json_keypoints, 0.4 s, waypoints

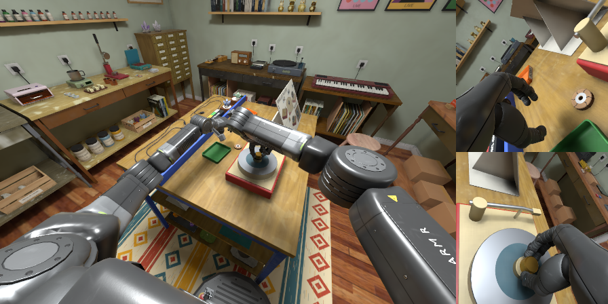R 544 73 131, 1 0 -100, 70 -72 0, 22, tips 15 29 124, 24 65 125, 6 66 125, -10 41 57, -22 40 52. L 695 275 86, 41 3 -91, -84 41 -36, 43, tips 15 -18 124, 24 -76 126, 6 -76 125, -10 -40 66, -21 -40 59. Base. Camera 60 33 577, 69 25 -68, 34 -94 0
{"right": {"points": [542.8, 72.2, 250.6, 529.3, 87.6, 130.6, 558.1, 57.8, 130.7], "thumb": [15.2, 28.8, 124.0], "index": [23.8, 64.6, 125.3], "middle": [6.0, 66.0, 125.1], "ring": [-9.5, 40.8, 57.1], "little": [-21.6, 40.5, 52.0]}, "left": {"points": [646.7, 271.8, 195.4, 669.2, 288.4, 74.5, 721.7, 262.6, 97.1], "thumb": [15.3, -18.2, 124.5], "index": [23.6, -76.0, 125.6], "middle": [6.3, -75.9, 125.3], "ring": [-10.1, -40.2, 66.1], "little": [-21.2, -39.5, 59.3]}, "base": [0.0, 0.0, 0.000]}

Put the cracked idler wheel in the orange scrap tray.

{"right": {"points": [542.5, 71.1, 250.5, 518.8, 75.3, 130.6, 565.6, 66.5, 130.5], "thumb": [15.3, 25.7, 124.0], "index": [24.0, 67.7, 125.4], "middle": [5.9, 69.6, 125.3], "ring": [-9.6, 41.0, 56.9], "little": [-21.0, 40.6, 52.5]}, "left": {"points": [646.0, 270.1, 196.5, 668.6, 286.8, 75.7, 721.0, 260.9, 98.2], "thumb": [15.2, -18.4, 124.5], "middle": [6.4, -75.8, 125.3], "ring": [-10.1, -40.2, 66.2], "little": [-21.6, -39.5, 58.6]}, "base": [-0.1, 0.0, 0.000]}
